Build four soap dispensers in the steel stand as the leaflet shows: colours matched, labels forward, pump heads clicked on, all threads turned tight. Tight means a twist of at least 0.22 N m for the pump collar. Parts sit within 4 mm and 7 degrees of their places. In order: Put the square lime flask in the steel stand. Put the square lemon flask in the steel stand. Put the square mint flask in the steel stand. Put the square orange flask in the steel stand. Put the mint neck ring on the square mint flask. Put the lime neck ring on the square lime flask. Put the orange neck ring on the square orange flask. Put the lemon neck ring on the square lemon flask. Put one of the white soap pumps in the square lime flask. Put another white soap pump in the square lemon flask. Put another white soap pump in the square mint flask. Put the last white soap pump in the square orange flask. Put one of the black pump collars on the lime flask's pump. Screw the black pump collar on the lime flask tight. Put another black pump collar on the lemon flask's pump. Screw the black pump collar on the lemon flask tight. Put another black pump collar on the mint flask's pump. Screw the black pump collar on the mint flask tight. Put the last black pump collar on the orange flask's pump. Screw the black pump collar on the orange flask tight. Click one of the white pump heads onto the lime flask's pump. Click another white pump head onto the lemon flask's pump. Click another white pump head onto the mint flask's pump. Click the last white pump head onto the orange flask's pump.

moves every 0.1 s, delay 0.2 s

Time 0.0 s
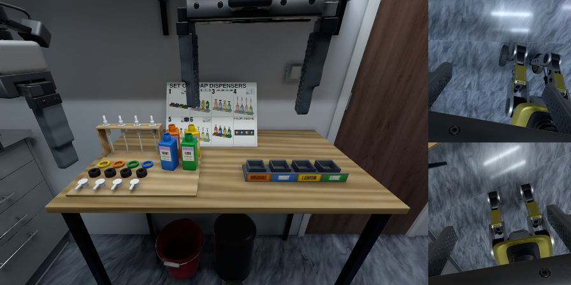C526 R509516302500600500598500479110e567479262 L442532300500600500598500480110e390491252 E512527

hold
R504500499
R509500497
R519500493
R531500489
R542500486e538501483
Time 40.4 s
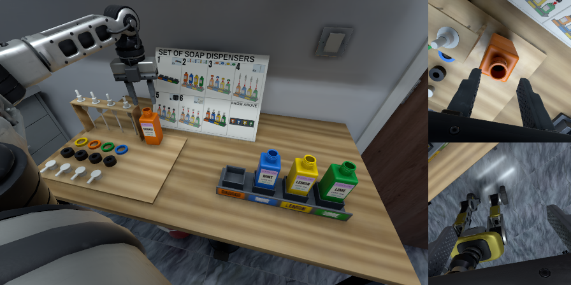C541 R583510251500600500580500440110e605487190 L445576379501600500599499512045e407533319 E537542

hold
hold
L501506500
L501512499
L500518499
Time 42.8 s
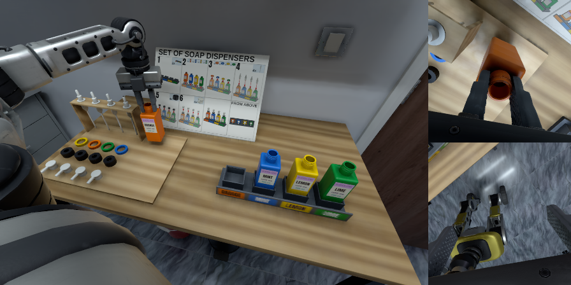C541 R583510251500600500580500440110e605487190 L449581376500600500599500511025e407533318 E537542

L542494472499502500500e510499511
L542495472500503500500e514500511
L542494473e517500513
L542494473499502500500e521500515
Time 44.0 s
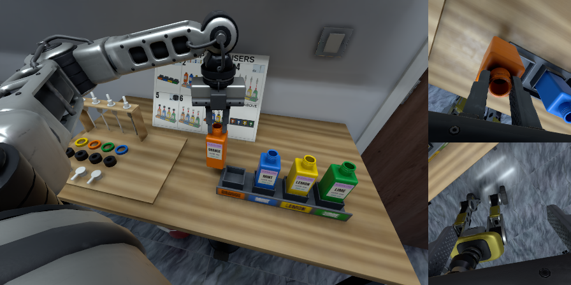C541 R583510251500600500580500440110e605487190 L504574341500600500600500501025e434534335 E537542

L513501491500501499500
L505501496
L501500499
hold
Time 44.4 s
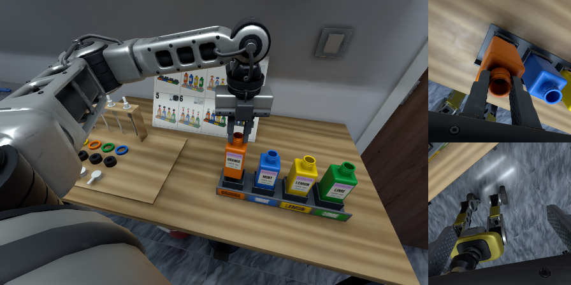C541 R583511251500600500580500440110e605487190 L515576335500600500600500499025e444534337 E537542

hold
L500502500500498500500
L500504500499497500500
L500508500499497500500
L500511500500497500500
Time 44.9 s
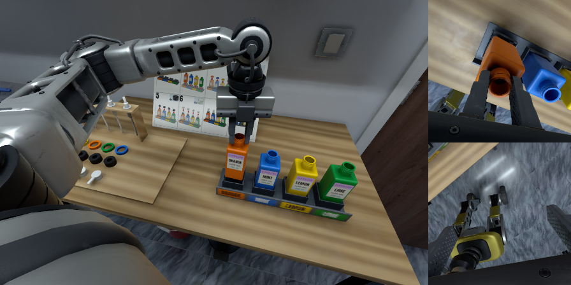C541 R583510251500600500580500440110e605487190 L515576334500600500600500500025e444534337 E537542

L500514500
L500515500
L500513500
L500510500
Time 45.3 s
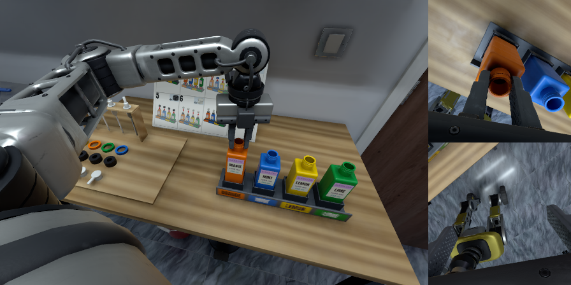C541 R583510251500600500580500440110e605487190 L515581334500600500600500503025e444536337 E537542

hold
hold
L500501501
hold
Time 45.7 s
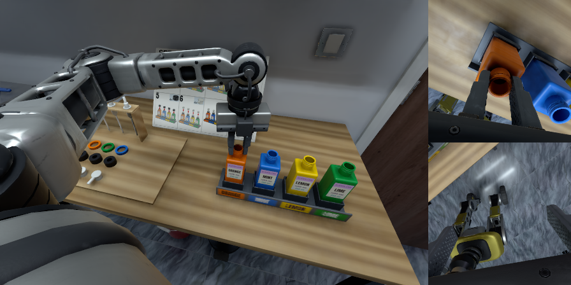C541 R583510251500600500580500440110e605487190 L515585334500600500600500503025e444538337 E537542

L500501500500500500520
hold
hold
hold
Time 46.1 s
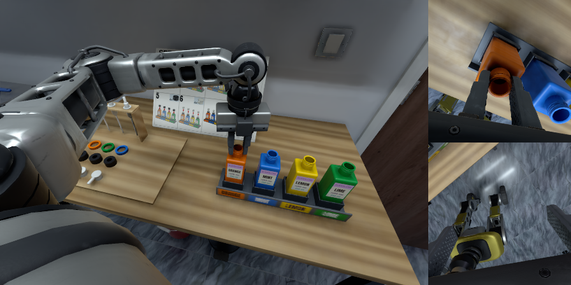C541 R583510251500600500580500440110e605487190 L515585334500600499600500503036e443538337 E537542

L500498500
L500493501
L499486501
L494477502500499500500
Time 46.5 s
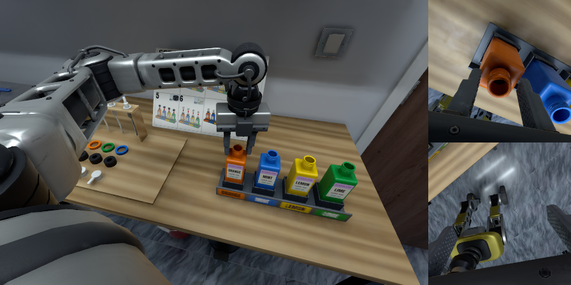C541 R583510251500600500580500440110e605487190 L515585334500600499600500503045e443538337 E537542

L485471505500498500500
L471473510500497500500
L458480514500495500500
L451489516500494500500
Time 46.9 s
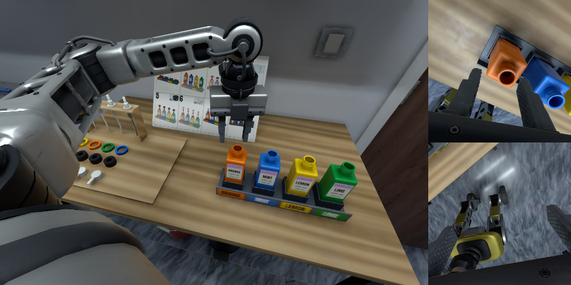C541 R583511251500600500580500440110e605487190 L510574336500600500600500505045e441534336 E537542

L449496517500493501506
L449502517500493501500
L449506517500493500500
L449511517500493500500
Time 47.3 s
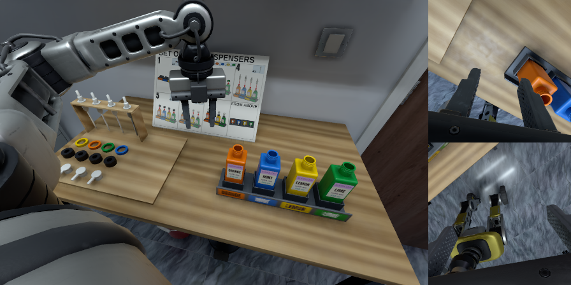C541 R583510251500600500580500440110e605487190 L491570342500600500599500513047e423533330 E537542

L450515517500493501500
L452518516500494501500
L453521516500494500500
L454525515500494500500
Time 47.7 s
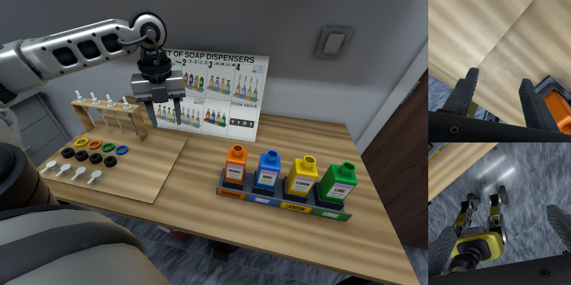C541 R583510251500600500580500440110e605487190 L466576350500600500597500525051e406532317 E537542

L455527515500494500500e484499480
L456530515500494500500e487501483
L458531515501494500500
L459532514501495501500
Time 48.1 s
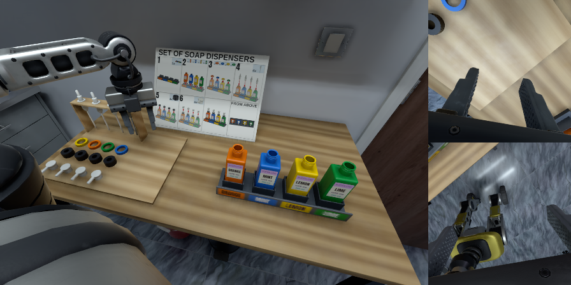C541 R583510251500600500580500440110e605486190 L446586357500600499594500534051e396530306 E537542

L460533513500495501500
L464531512500495500500
L468527510501496500500
L477519507501497500500
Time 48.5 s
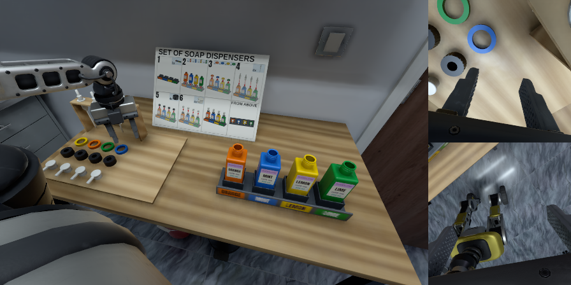C541 R583510251500600500580500440110e605486190 L428601363500600499591500541051e394530302 E537542

L487511504
L495505502500499501500
hold
L500500500
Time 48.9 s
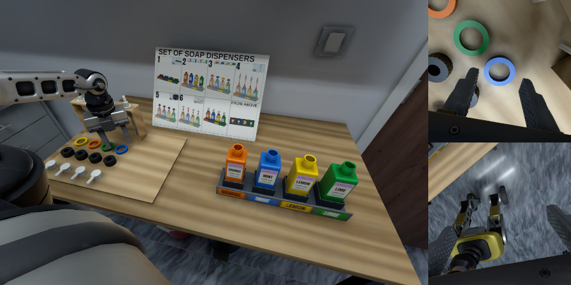C541 R583510251500600500580500440110e605486190 L419608366500600500589500545051e394530302 E537542

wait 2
L500503500
L501506500
L501511500
L501514500
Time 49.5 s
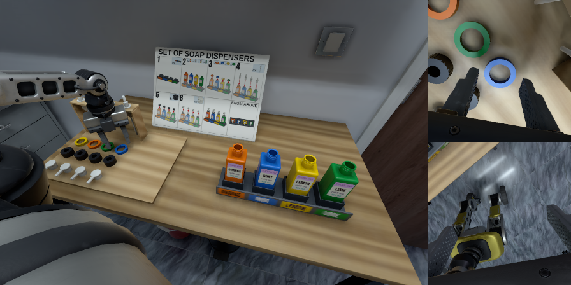C541 R583510251500600500580500440110e605486190 L419608366500600500589500545051e394530303 E537542

L501511500
L500507500
L500504500
hold
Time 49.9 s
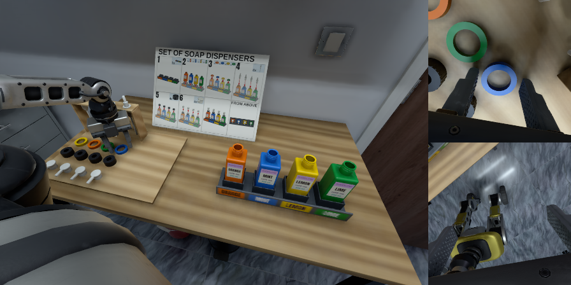C541 R583510251500600500580500440110e605486190 L419614366500600500589500545051e395530304 E537542

L500500500
L500500500500500500479
hold
hold
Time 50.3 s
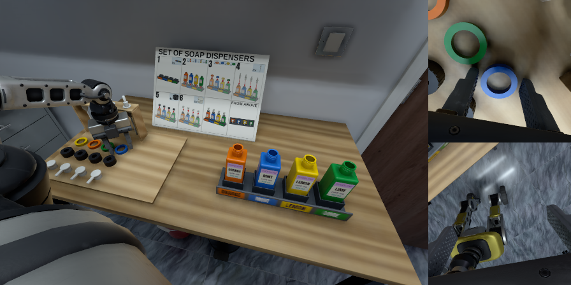C541 R583510251500600500580500440110e605486190 L419615366500600500589500545051e395531305 E537542

hold
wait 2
L500494500
L503487499
L512480496500501500500
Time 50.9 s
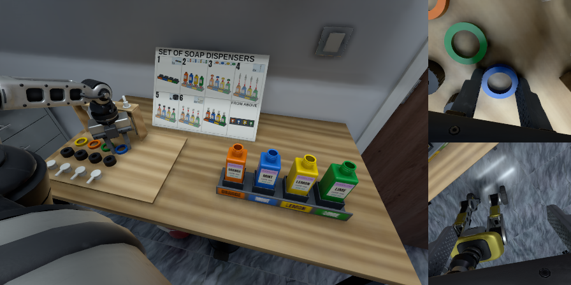C541 R583510251500600500580500440110e605486190 L419615366500600500589500545040e395531305 E537542

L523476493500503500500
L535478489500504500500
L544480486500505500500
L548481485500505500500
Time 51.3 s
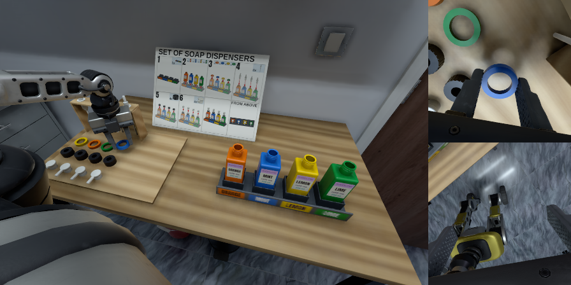C541 R583510251500600500580500440110e605486190 L425607364500600500590500543040e394530303 E537542

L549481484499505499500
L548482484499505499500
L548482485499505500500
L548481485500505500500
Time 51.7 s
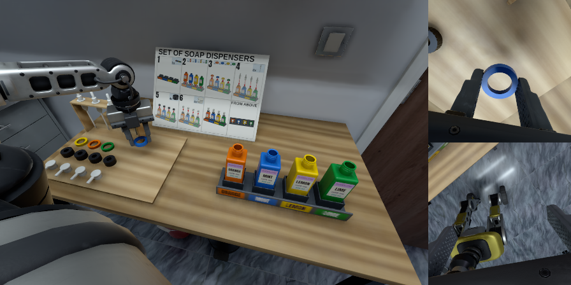C541 R583510251500600500580500440110e605486190 L445598358500600500593500536040e396530306 E537542

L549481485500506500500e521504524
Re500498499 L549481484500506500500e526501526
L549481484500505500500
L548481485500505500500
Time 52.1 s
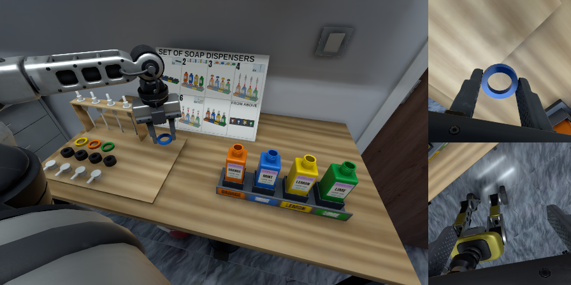C542 R583510251500600500580500440110e605487190 L467590351500600500596500529041e404534316 E537542

L548482485499505499500
L549483485499506499500
L549484484500507500500
Re500501500 L550487484500506500500e547495519
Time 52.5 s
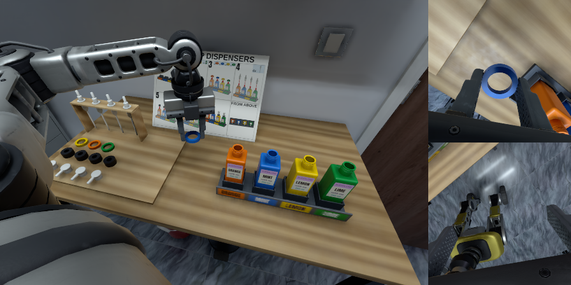C541 R583510251500600500580500440110e605486190 L488582344500600500598500521040e419534327 E537542

L551490484500504500500
L551494484500504499500
L550497484500505499500
L547499485500505499500
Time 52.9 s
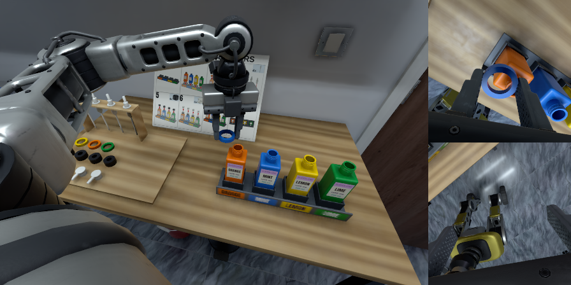C541 R583510251500600500580500440110e605486190 L511575337499600500599501512040e440532336 E537542

L541499487500505500500
L529499491
L517499495500502499500
L507500498
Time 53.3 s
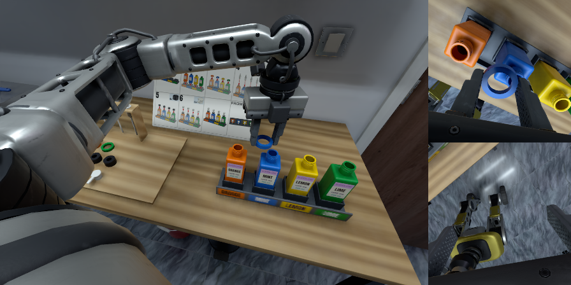C541 R583510251500600500580500440110e605486190 L531574331499600500600501505040e461532338 E537542

hold
hold
L500500500
hold
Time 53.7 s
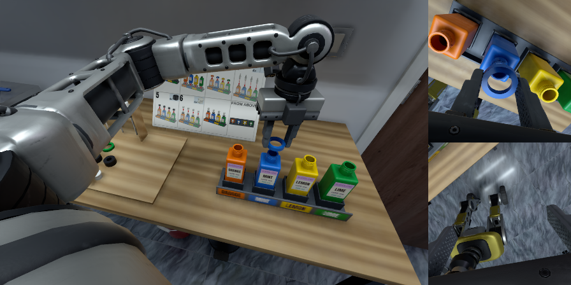C541 R583510251500600500580500440110e605486190 L536574329500600500600500503040e465532338 E537542

L500504500
L500509499
L500513499
L499514500
L499514500
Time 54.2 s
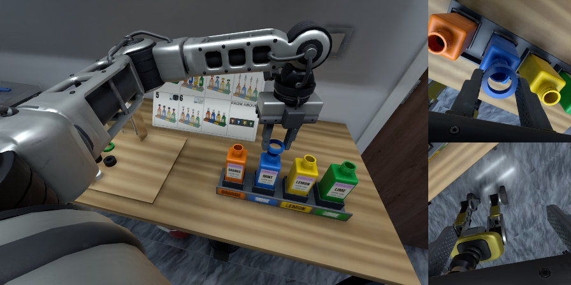C541 R583510251500600500580500440110e605486190 L536576329500600500600500503040e465533338 E537542

L500512500
L500511500
L500510500
L500509500
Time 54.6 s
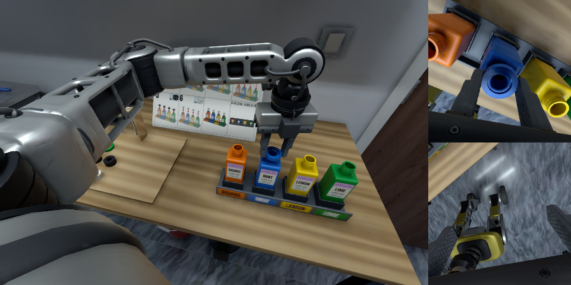C541 R583510251500600500580500440110e605486190 L536583329500600500600500503040e465535338 E537542

L500508500
L500505500
hold
hold
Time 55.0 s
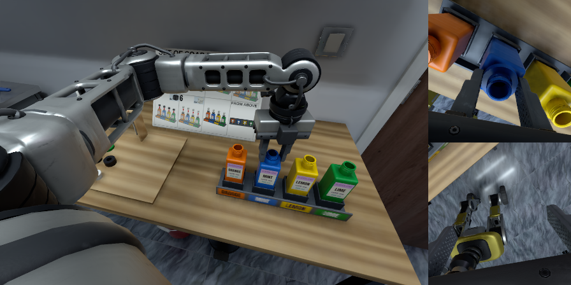C541 R583510251500600500580500440110e605486190 L536586329500600500600500503040e464537338 E537542

L500501500500500500510
hold
hold
hold
L500497500
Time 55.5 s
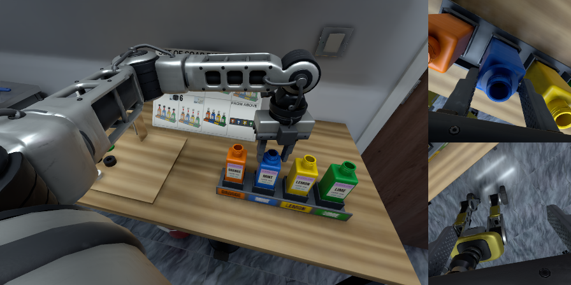C541 R583510251500600500580500440110e605486190 L536587329500600500600500503050e465537338 E537542

L499492500
L496483501
L489473504500499500500
L478468507500498500500
L466470510500497500500
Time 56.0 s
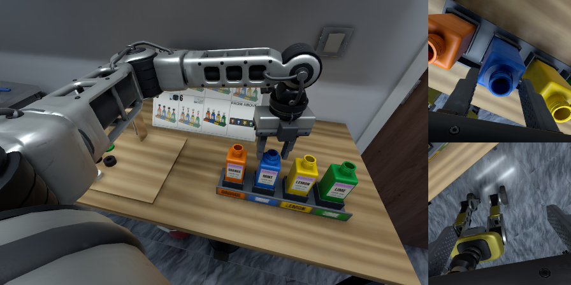C541 R583510251500600500580500440110e605486190 L535583329500600500600500503050e464536338 E537542

L459473513500496500500e462485498
Re501500500 L457475514500496500500
L456478514500496501500e461494494
L454482514500496501500e459498491
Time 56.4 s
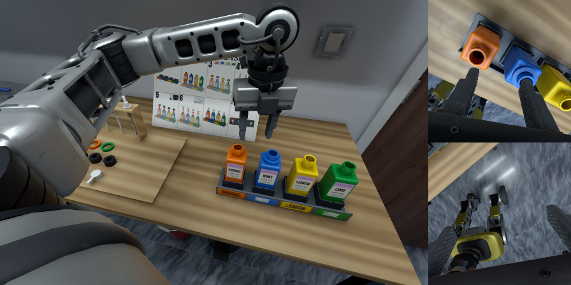C541 R583509251500600500580500440110e605486190 L521569334501600500600499508050e451529338 E537542

L452489515499496501500
L451492516500495500500
L451498515500494500500
L451503515500494501500
